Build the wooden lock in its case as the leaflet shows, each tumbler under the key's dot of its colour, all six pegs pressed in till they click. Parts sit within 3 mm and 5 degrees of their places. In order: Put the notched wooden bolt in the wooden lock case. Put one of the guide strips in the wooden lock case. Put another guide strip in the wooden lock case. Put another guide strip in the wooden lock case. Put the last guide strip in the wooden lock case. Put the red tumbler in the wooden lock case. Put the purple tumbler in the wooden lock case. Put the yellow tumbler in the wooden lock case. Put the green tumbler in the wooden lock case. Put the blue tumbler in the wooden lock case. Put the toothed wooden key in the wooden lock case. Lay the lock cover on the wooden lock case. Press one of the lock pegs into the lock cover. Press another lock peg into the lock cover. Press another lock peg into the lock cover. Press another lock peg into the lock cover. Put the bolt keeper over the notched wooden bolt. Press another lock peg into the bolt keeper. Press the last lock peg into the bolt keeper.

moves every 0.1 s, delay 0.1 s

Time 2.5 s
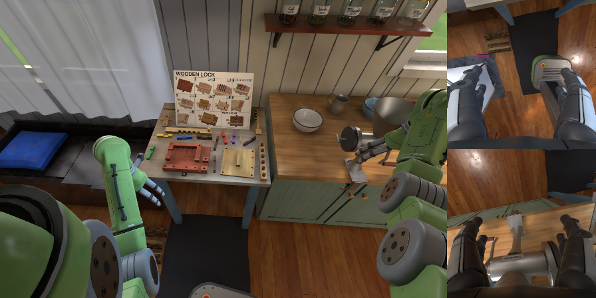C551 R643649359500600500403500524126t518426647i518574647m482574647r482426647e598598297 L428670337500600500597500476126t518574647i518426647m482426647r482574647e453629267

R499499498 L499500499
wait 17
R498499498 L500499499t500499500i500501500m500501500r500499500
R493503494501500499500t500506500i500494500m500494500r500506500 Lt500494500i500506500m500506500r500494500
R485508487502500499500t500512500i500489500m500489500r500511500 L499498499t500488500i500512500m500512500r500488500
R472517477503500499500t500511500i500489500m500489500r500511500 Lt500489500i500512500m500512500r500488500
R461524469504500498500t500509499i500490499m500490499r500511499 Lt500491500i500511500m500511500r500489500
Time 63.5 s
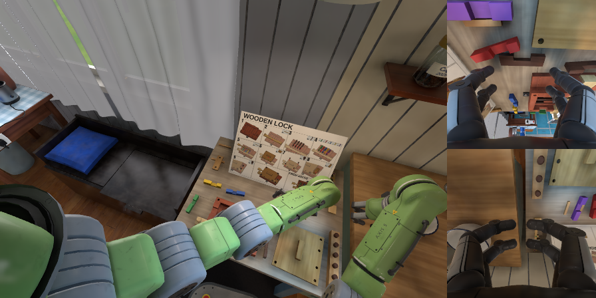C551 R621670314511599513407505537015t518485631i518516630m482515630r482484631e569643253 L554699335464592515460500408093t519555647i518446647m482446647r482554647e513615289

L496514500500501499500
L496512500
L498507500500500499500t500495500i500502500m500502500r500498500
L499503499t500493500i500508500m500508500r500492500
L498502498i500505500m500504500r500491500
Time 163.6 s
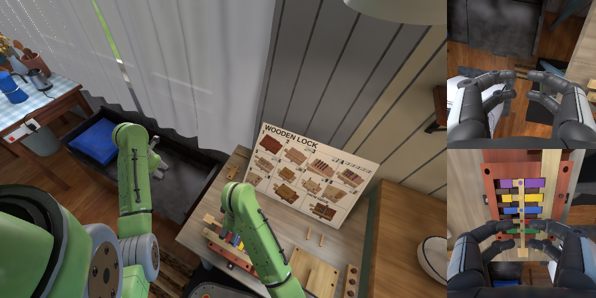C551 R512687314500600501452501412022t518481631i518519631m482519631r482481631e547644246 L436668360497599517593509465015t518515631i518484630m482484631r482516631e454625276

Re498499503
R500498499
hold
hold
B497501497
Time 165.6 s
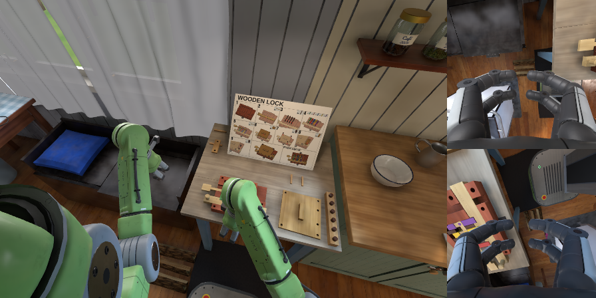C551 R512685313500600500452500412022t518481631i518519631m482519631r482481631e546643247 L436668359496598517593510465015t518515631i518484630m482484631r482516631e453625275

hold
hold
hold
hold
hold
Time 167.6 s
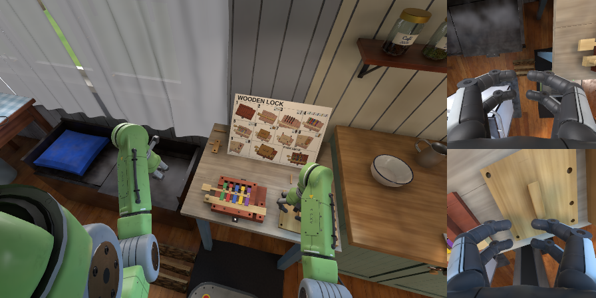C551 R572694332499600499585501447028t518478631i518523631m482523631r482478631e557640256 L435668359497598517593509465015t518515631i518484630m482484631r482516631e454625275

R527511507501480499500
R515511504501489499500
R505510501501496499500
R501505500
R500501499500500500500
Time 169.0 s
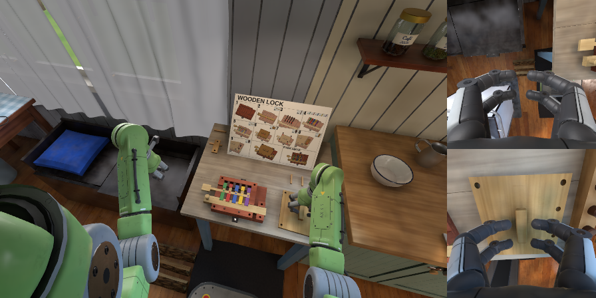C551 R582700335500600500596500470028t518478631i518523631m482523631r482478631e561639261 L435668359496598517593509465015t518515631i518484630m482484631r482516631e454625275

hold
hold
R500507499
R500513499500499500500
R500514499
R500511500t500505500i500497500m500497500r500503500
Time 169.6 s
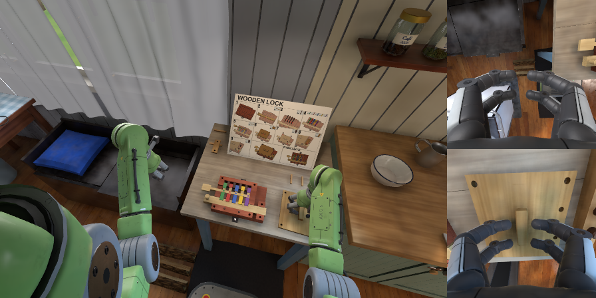C551 R582703335500600500596500471028t518478631i518523631m482523631r482478631e561639260 L435668359496598517593509465015t518515631i518484630m482484631r482516631e454625275

R500506500501500500500t500507500i500495500m500494500r500505500
R500501499i500495500r500505500
Ri500495500m500494500r500505500
Rt500497500i500494500m500499500r500505500
Ri500500499m500500499r500505500
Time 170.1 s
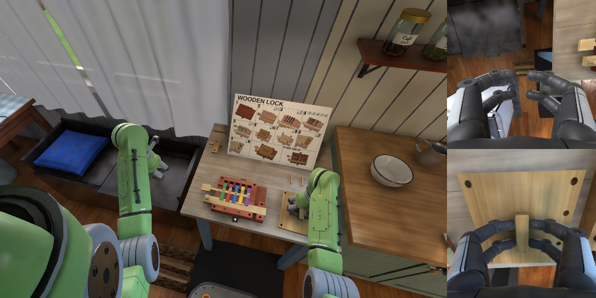C551 R581706335500600500596500471018t518484631i518518631m482518631r482483631e561640260 L435668359496598517593509465015t518515631i518484630m482484631r482516631e454625275

Rt500501498i500495497m500494497r500504498
Rt500509495i500486492m500484492r500514492
Rt500515491i500477485m500476485r500521485
Rt500515491i500476484m500475483r500524483
Ri500477485m500476484
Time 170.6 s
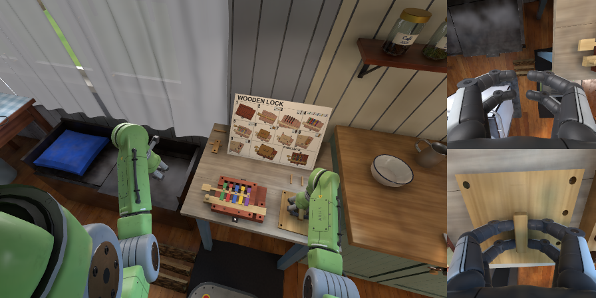C551 R581706334500600500596500471015t518484630i518515630m482515630r482485630e561640260 L435668359496598517593509465015t518515631i518484630m482484631r482516631e454625275

hold
R500498499
R500491499
R500481499
R500465500
R495454500500503500500
R477461505500515500500
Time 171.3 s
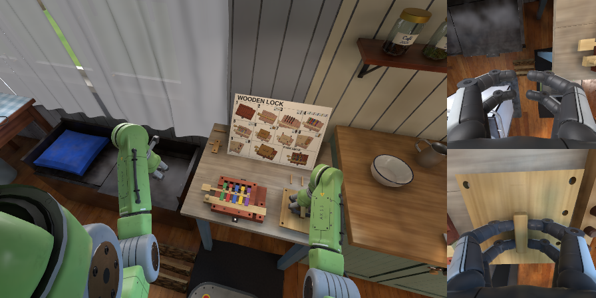C551 R581695335500600501596500471015t518484630i518515630m482515630r482485630e560638260 L435668359496598517593509465015t518515631i518484630m482484631r482516631e453625275

R457478509499528500500
R446491513499535500500
R443496515500537500500
R442499514500538501500
R442499513500538501500
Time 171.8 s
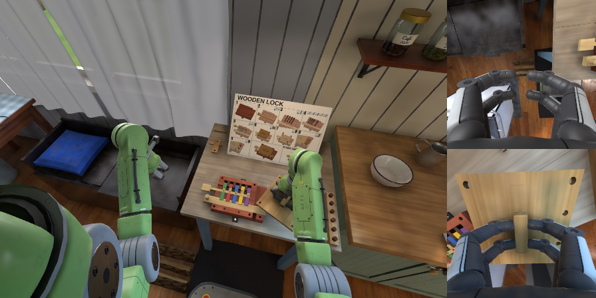C551 R560687340501600500570500429015t518484630i518515630m482515630r482485630e555637264 L436668359496598517593509465015t518515631i518484630m482484631r482516631e454625275

R443499512500537501500
R443499512501537501500
R444498513501537501500
R447500513501535501500
R459508510501527501500
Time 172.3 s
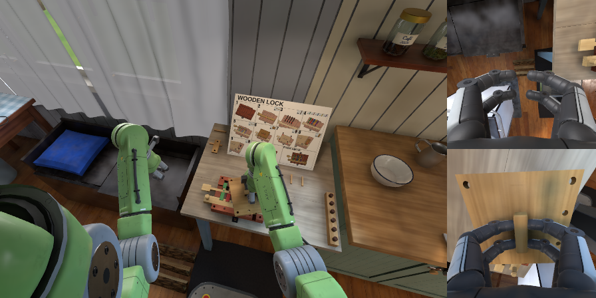C551 R528687348501600500507500400015t518484630i518515630m482515630r482485630e545635273 L436668359496598517593510465015t518515631i518484630m482484631r482516631e454625275

R472517506500519501500
R487517502500510501500
R497512500
R501506498
R501501499501500501500
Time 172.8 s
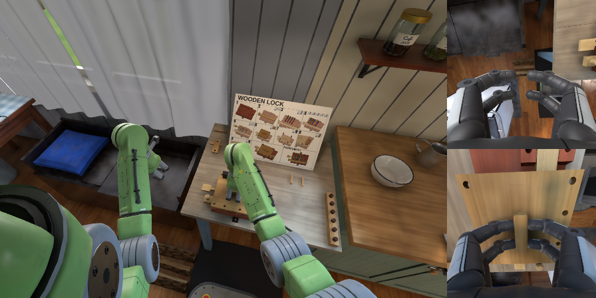C551 R515694351501600499476499403015t518484630i518515630m482515630r482485630e539633278 L436668359497598517593509465015t518515631i518484630m482484631r482516631e454625275

R501499499
hold
hold
hold
hold
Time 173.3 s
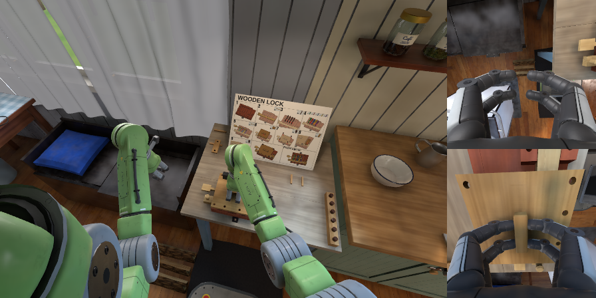C551 R515695351500600500476500403015t518484630i518515630m482515630r482485630e539633278 L436668359497598517593509465015t518515631i518484630m482484631r482516631e454625275

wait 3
R501500499
R501502499500501499500
R501503499
R500502499
R501502499
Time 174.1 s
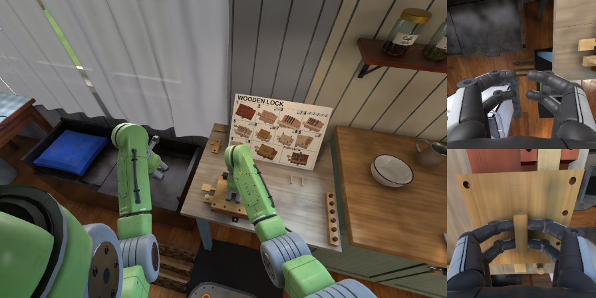C551 R515696351501600500476500403015t518484630i518515630m482515630r482485630e539633278 L436668359497598517593509465015t518515631i518484630m482484631r482516631e454625275

R501502498
R501503498
R500503499
hold
R501500499
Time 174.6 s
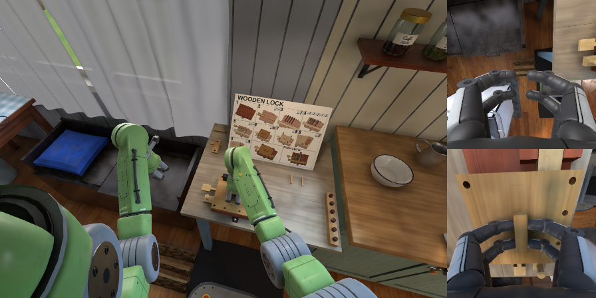C551 R515698351501600500476500403015t518484630i518515630m482515630r482485630e539633278 L436668359497598517593509465015t518515631i518484630m482484631r482516631e454625275

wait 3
Rt500508495i500487493m500487493r500513493
Rt500500501i500499500m500499500r500501500
Rt500499500i500501500m500501500r500499500
Rt500498500i500502500m500502500r500498500
Rt500498500i500502500m500502500r500498500
Rt500497500i500502500m500502500r500498500
Rt500495501i500505500m500505500r500495500
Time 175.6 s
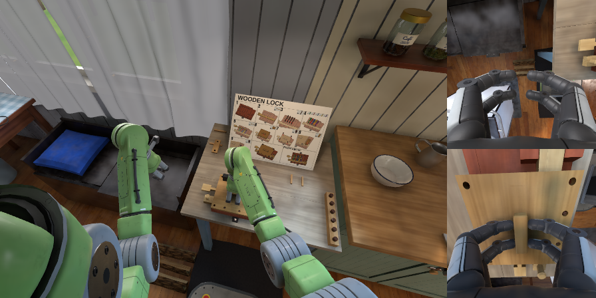C551 R515698351501600500476500403020t518482630i518517631m482518631r482482631e539633278 L436668359497598517593509465015t518515631i518484630m482484631r482516631e454625275

Rt500497500r500496500
Rm500503500
hold
R500495499
R500487499
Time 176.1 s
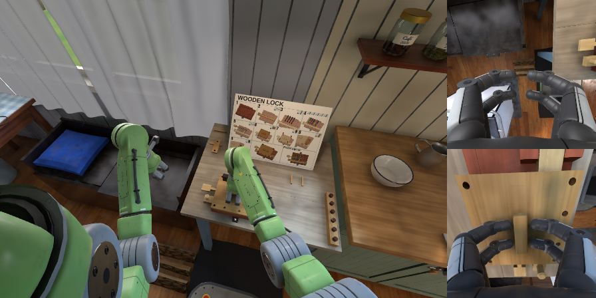C551 R515698351501600500476500403028t518478630i518522631m482522631r482478631e539633278 L436668359497598517593509465015t518515631i518484630m482484631r482516631e454625275

R509479497501498501500t501502500i500498499m500498499r500502499
R523475492500496501500t501505499i500494498m500494498r500506498
R538480487500493500500t500501500i500498499m500498499r500502499
R551490483500490500500t500503499i500494498m500494498r500507498
R559498480499489500500t500499501i500502501m500502501r500499501
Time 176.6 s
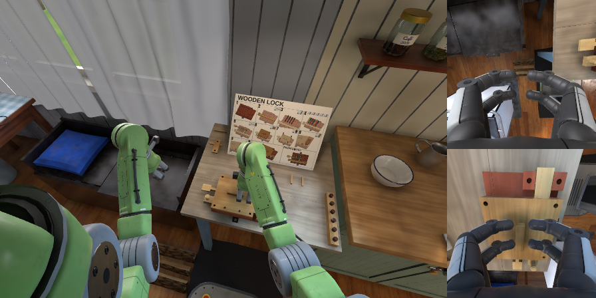C551 R527688348500600501484501401021t518481630i518518629m482518629r482481629e544635273 L436668359497598517593509465015t518515631i518484630m482484631r482516631e454625275

R561500480499488499500
R561500481499488499500i500503502
R561500481499488499500r500498501
R561500480499488499500
R561500480500489499500
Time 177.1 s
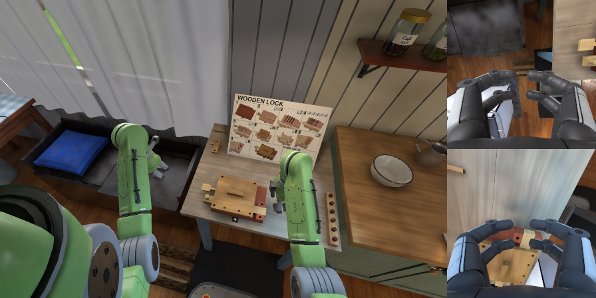C551 R559688338499600501506501400023t519481631i518520631m482520630r482481630e554639262 L435668359497598517593509465015t518515631i518484630m482484631r482516631e454625275

R560500480500489499500
R560500480500488499500
R560500480499488499500
R559501480499489499500
R551505484500490499500
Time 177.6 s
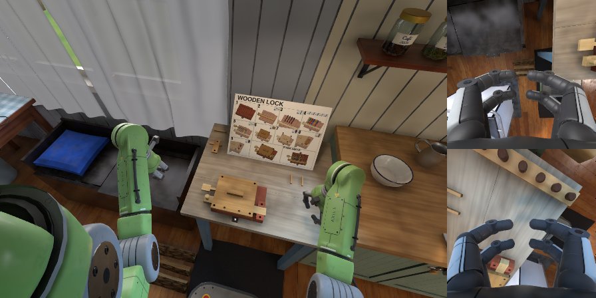C551 R591688328499600500527501404024t519480631i518520631m482520630r482480631e562639257 L435668359497598517593509465015t518515631i518484630m482484631r482516631e454625275

R538513487500492499500
R524516491
R510515496500498499500
R502510499
hold
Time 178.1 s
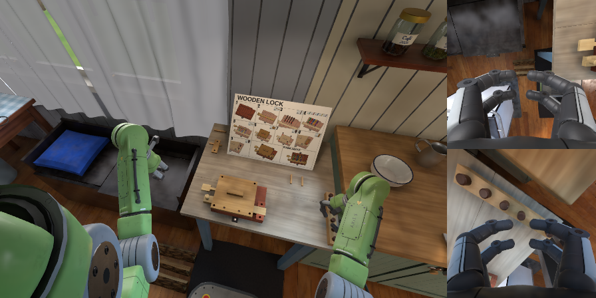C551 R605695323499600500537500407024t519480631i518520631m482520630r482480631e567639257 L435668359496598517593509465015t518515631i518484630m482484631r482516631e453625275

hold
hold
hold
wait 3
R500507499
R501514499
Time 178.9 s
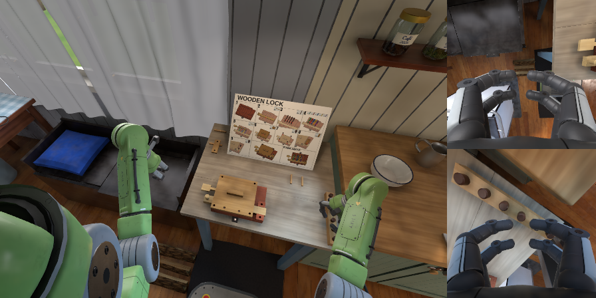C551 R605695323500600500537500407024t519480631i518520631m482520630r482480631e566639257 L435668359496598517593509465015t518515631i518484630m482484631r482516631e453625275

R501515499
R500512500500501500500t500503500i500497500m500498500r500503500
R500507499t500506500i500495500m500495500r500505500
Ri500495500r500505500
Ri500495500m500495500r500505500
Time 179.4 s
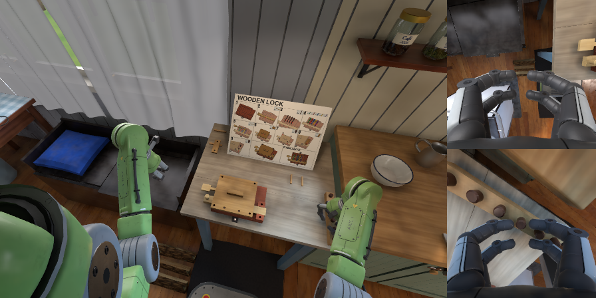C551 R606702323500600500536500407019t519483631i518518631m482518630r482482631e567640257 L435668359496598517593509465015t518515631i518484630m482484631r482516631e453625275

Rt500502500i500495500m500495500r500505500
Rt500501498i500495497m500496498r500505497
Rt500507494i500486491m500488493r500513492
Rt500513490i500479485m500482487r500519486
R500498500i500480487m500484489r500516489
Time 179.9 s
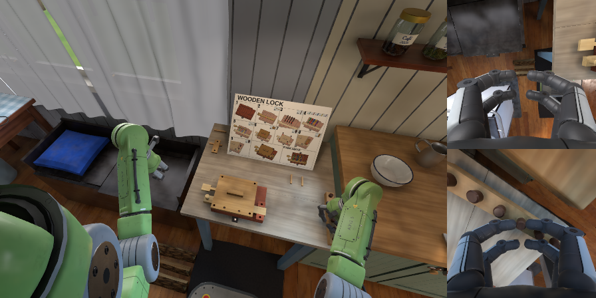C551 R606702323500600500536500407011t519486630i518513630m482510628r482491628e567640257 L435668359496598517593509465015t518515631i518484630m482484631r482516631e454625275

R500492499t500514493i500479488m500487493r500513493
R499483499t499513494i500480489m500488494r500511495
R496468499500499500500t499511494i500482490m500490495r500510496
R489459500500497500500t500510494i500483490m500491495r500508495
R469471503500492500500t500507496i500487493m500495498r500504498e491498499
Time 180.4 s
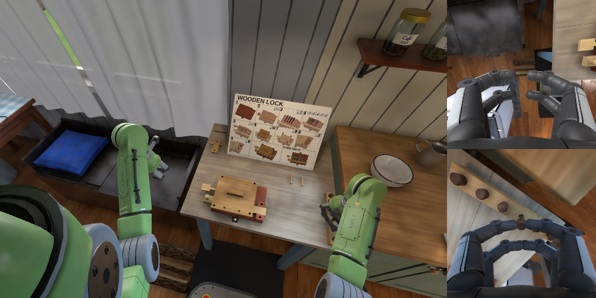C551 R605694323500600500536500407010t518487630i518513631m482507627r482495627e566639256 L435668359496598517593509465015t518515631i518484630m482484631r482516631e453625275

R449488505499488500500t500505497i500490495m500498499r500501499e485503495
R440497506499486500500t500504498i500492496m500499500r500499500e483504493
R439499506500485501500t500503499i500494497m500501501r500498501e484502493
R439500505500485501500t500502499m500502501e486501495
R439500505500485501500i500495498r500499501e487501498
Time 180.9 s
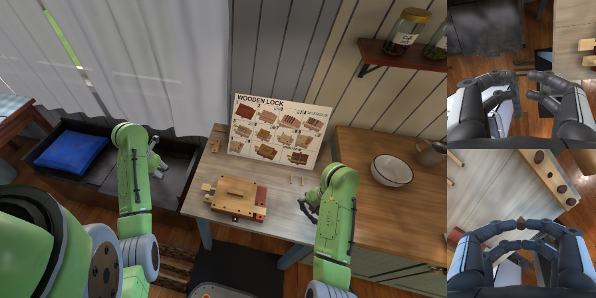C551 R580686326501600500555500417011t518486630i518513631m482507628r482493627e559639253 L436668359496598517593509465015t518515631i518484630m482484631r482516631e454625275

R440500505500485501500e488501501
R439500505500485501500t500504498e488500504
R439499505500485501500i500494497m500499500r500501500e488499507
R440499506500485501500e487498510
R439500506500486501500m500499499e485497512
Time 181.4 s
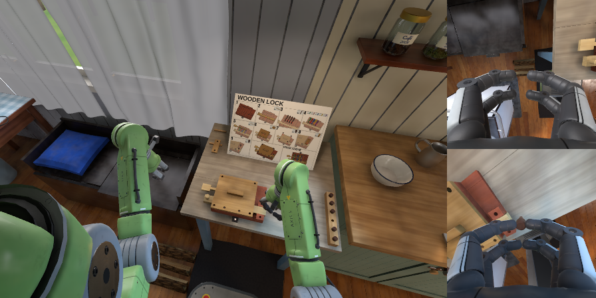C551 R547686329501600500576499435011t518486631i518513631m482509629r482493628e552639254 L436668359496598517593510465015t518515631i518484630m482484631r482516631e454625275

R439500505500486501500e483498515 Le500499501
R439500505500485502500
R440499505500485502500
R441499505500486501500
R444500504500486501500
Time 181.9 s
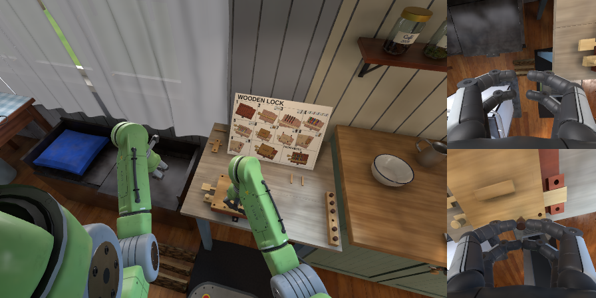C551 R515686333501600500591499458011t518486631i518513631m482508628r482493628e542636262 L436667359496598517593509465015t518515631i518484630m482484631r482516631e454624275

R453502504501488501500
R465506503501491501500
R480509501
R492509499
R498506499
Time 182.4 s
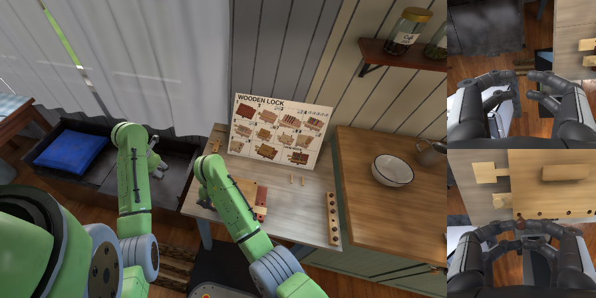C551 R493689335501600499597499475011t518486631i518513631m482508628r482493628e532633269 L436668359497598517593509465015t518515631i518484630m482484631r482516631e454624275

R501502499501499501500
hold
R501499499500500501500
R500499499
hold
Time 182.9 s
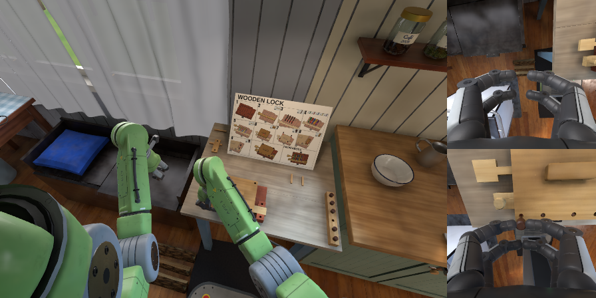C551 R492690335500600500597500476011t518486631i518513631m482508628r482493628e532633269 L436667359497598517593509465015t518515631i518484630m482484631r482516631e454624275

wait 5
R502499499
hold
hold
hold
R501503499501500499500i499494497
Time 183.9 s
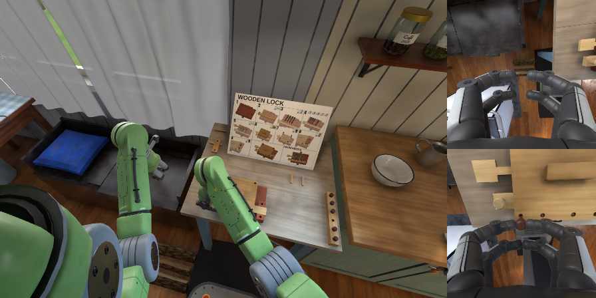C551 R493690335500600500597500476011t518486631i518513631m482508628r482493628e533633269 L436667359497598517593509465015t518515631i518484630m482484631r482516631e454624275

R501505499502499499500i499494497
R501507499i499494497
R501507499t500506497i499491495m500497499r500503498
R501507499t500512493i499483489m500489493r500511493
R501507499t500517488i499475481m500481486r500519485
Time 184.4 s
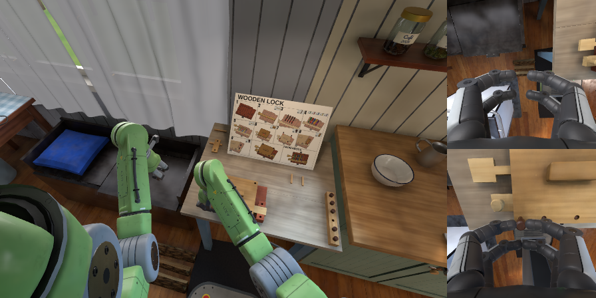C551 R493693335501600501597500477011t518486630i518513630m482507628r482494628e533634268 L436667359497598517593509465015t518515631i518484630m482484631r482516631e454624275

R501507498t500518488i499473480m500480485r500519485
R501507498t501520487i499471479m500479484r500521484
R501507498i499471479
R501508498i499471479m500480485r500520485
R502510499i499471479
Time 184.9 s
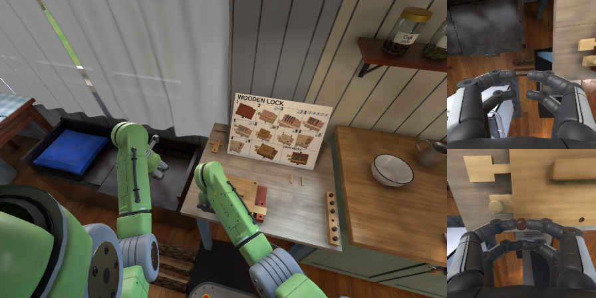C551 R492696336500600502597500477010t519487630i518514630m482506627r482495627e533635269 L436667360497598517593509465015t518515631i518484630m482484631r482516631e454624276

R502512499t499519488i499471479
R502512500i499471479m500480485
R502510500
hold
hold
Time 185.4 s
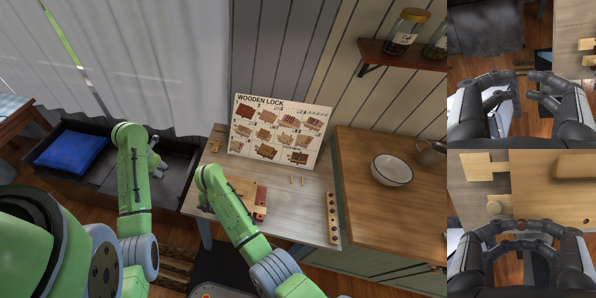C551 R492698336500600503597500476010t519487630i518514630m482506627r482495627e532635269 L436667360497598517593509465015t518515631i518484630m482484631r482516631e454624277

R502505499
R502501499
R502498499
R502497499
R502497499
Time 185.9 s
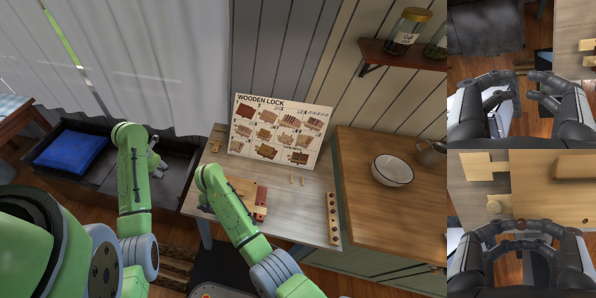C551 R493697335501600502597500477010t519487631i518513631m482506627r482495627e533635268 L436668359497598517593509465015t518515631i518484630m482484631r482516631e454624275

hold
Rt499520486i500471478
hold
hold
R501498499t500511493i500483490m500489493r500511493
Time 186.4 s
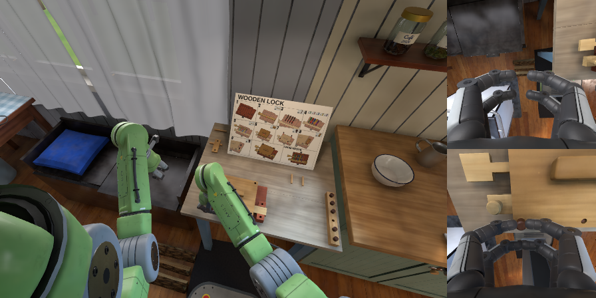C551 R493697335501600501597500477010t518487631i518513631m482506627r482495627e533635268 L436667359497598517593509465015t518515631i518484630m482484631r482516631e454624275

Rt501500500i500499500m500499500r500501500
Rt501499500i500501500m500501500r500499500
Rt500498500i500502500m500501500r500499500
Rt500498499i500502499m500502499r500498499
Rt500498499i500502499r500498499
Rt501493500i500506499m500509501r500490501
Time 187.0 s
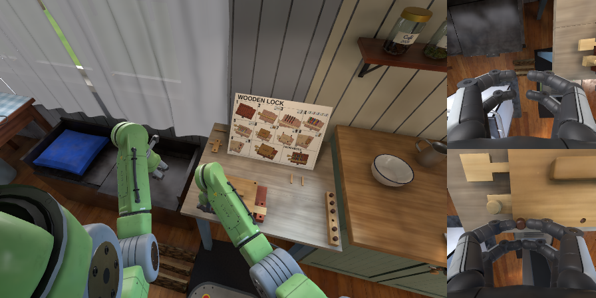C551 R493697335501600502597500477015t518484632i518515632m482508628r482493628e533635268 L436667359497598517593509465015t518515631i518484630m482484631r482516631e454624275

Rt500495499i500505499m500510502r500489502
Rt500498500i500503500m500509503r500490503
Ri500501500
hold
Rt500501500
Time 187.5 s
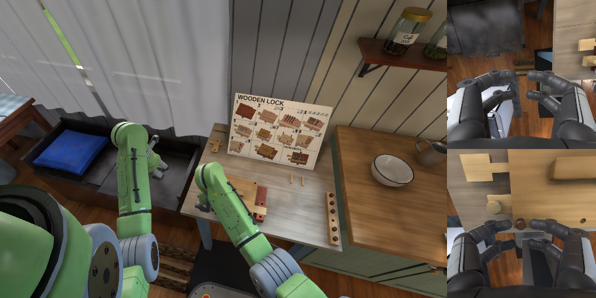C551 R493697335501600502597500477024t519480631i518520631m482518630r482482630e533635268 L436667359497598517593509465015t518515631i518484630m482484631r482516631e454624275

R501495499
R501488499499500500500
R509482499m500501501r500499501
R525480498499500500500m500501501
R541484496m500501500r500499500
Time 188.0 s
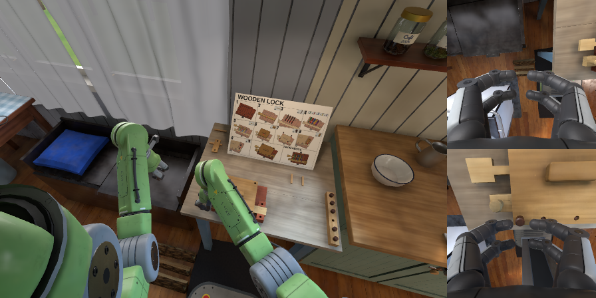C551 R494692335500600501597500477023t519480631i518520631m482519631r482481630e533634268 L436667359497598517593509465015t518515631i518484630m482484631r482516631e454624275

R553492496499499500500
R559498496
R561500496500499499500
R561500496500498499500
R561499496
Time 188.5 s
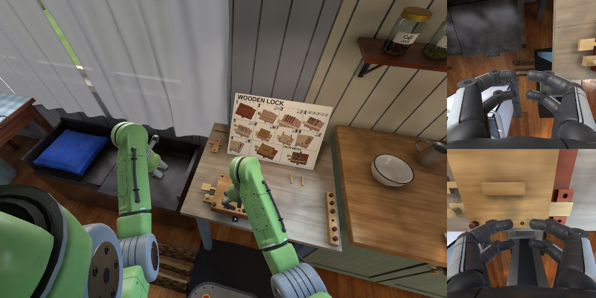C551 R521688334500600500598500478023t519480631i518520631m482520631r482480630e545637261 L436667359497598517593509465015t518515631i518484630m482484631r482516631e454624275

R561500496500499499500
R562500496500499499500
R562500496500498499500
R562500495
R561500495
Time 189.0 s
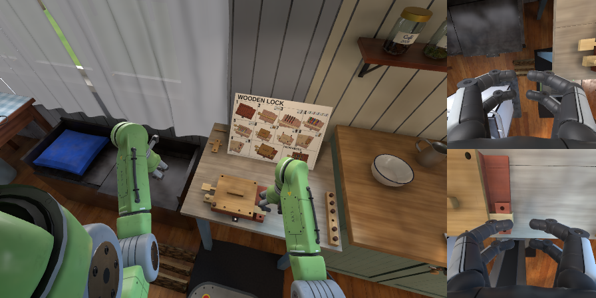C551 R554688332499600501598501481023t519480631i518520631m482520631r482480630e554638256 L436667359497598517593509465015t518515631i518484630m482484631r482516631e454624275

R561500496499499499500
R561499497500498499500
R561499496
R560499496500499499500
R559499496
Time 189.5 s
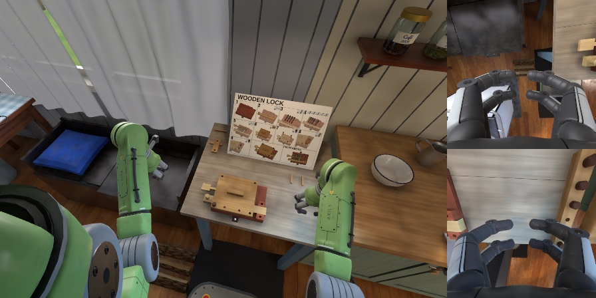C551 R587688330499600500599501483023t519480631i518520631m482520631r482480630e562636258 L435667359497598517593509465015t518515631i518484630m482484631r482516631e454624275

R551503496500499498500
R538510497
R524514498500499499500
R510512499
R502508499
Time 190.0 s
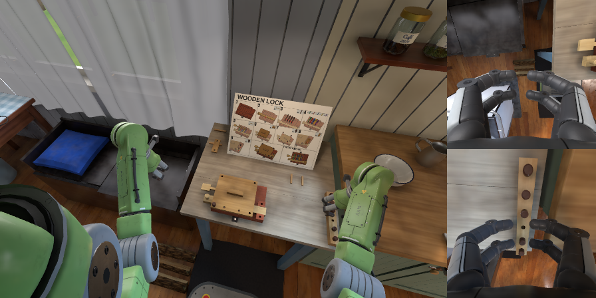C551 R610692329500600500599500485023t519480631i518520631m482520631r482480630e571633263 L435667359496598517593509465015t518515631i518484630m482484631r482516631e453624275

hold
R500500499
R500500499
hold
hold
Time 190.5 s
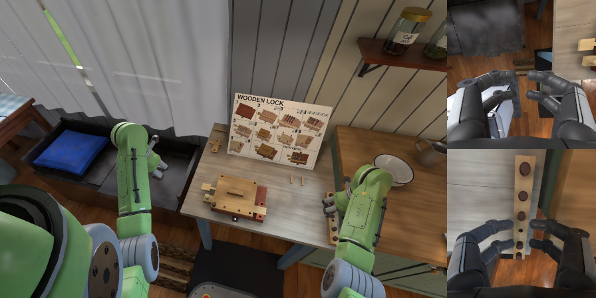C551 R611694329500600500599500485023t519480631i518520631m482520631r482480630e571634263 L435667359496598517593509465015t518515631i518484630m482484631r482516631e454624275

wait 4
R499499499
hold
hold
hold
R500507499
R500514500
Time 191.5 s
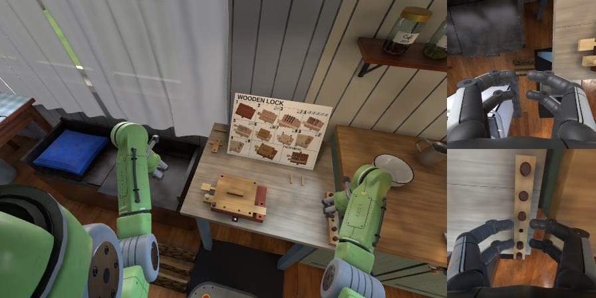C551 R611694329500600500599500485023t519480631i518520631m482520631r482480630e571634263 L435667359496598517593509465015t518515631i518484630m482484631r482516631e453624275

R500516500
R500512500t500503500i500497500m500497500r500503500
R500507499t500505500i500495500m500495500r500505500
R500502499t500505500i500495500m500495500
Rt500504500i500495500m500495500r500505500
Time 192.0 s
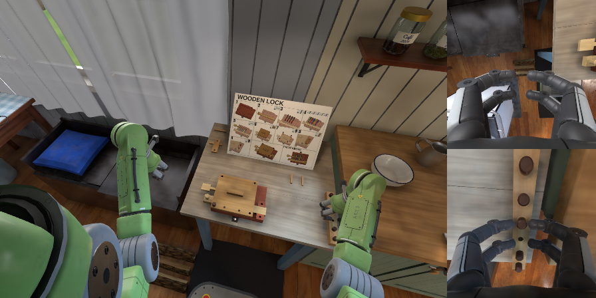C551 R611701329500600500599500485017t519484631i518517631m482517631r482483630e571635263 L435667359496598517593509465015t518515631i518484630m482484631r482516631e453624275

Rt500503500i500495500m500495500r500505500
Rt500501498i500494497m500495498r500504498
Rt500508493i500484490m500486491r500514491
Rt500514489i500476482m500479484r500521484
R499498499i500479485m500483488r500517488
